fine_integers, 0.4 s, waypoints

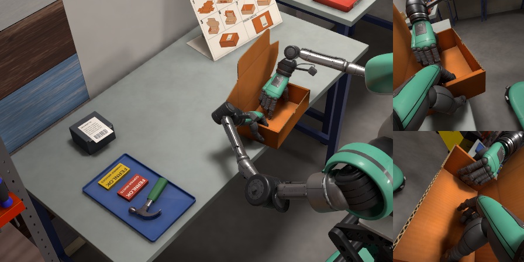R 597 -136 797, 1 0 -100, -8 100 0, 85, tips 17 -18 121, 21 95 127, 3 69 125, -12 68 121, -28 75 109. L 529 21 812, -36 -13 -92, -22 97 -6, 5, tips 16 -37 124, 21 -56 125, 4 -57 124, -12 -58 121, -28 -63 109. Base. Camera -291 1026 2140, 54 -46 -70, -70 -72 -6
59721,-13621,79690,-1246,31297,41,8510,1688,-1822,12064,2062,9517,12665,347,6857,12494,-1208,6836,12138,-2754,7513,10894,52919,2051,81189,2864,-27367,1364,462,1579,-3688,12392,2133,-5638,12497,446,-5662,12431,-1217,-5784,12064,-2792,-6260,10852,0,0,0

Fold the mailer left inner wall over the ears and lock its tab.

60141,-14479,80311,-1972,31363,-49,8609,1716,-1766,12094,2191,9306,12757,447,7157,12594,-1226,6863,12188,-2760,7513,10894,53259,1806,81337,3247,-28580,1754,0,1700,-5313,11814,2032,-4877,12266,461,-5370,12269,-1218,-5770,12060,-2808,-6302,10850,0,0,-4
